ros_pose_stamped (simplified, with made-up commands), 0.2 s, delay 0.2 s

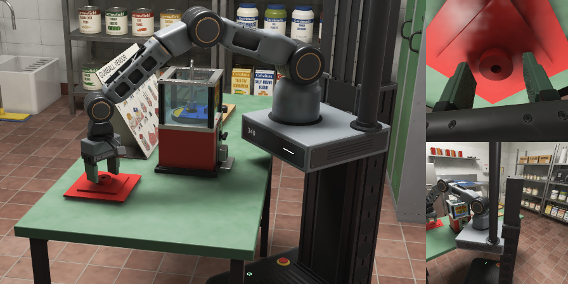R 618 -123 48, 0 0 -100, 96 29 0, 60. Base. Camera 1156 1261 718, -50 -78 -37, -84 53 2
pose: {position: {x: 0.6184, y: -0.1227, z: 0.0481}, orientation: {x: -0.595, y: -0.804, z: -0.001, w: 0.003}}
gripper: {position: 0.0603}
base: {forward: 0.0000, left: 0.0000, turn_left: 0.000}

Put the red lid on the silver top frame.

pose: {position: {x: 0.6179, y: -0.1235, z: 0.0330}, orientation: {x: -0.595, y: -0.803, z: 0.003, w: 0.002}}
gripper: {position: 0.0203}
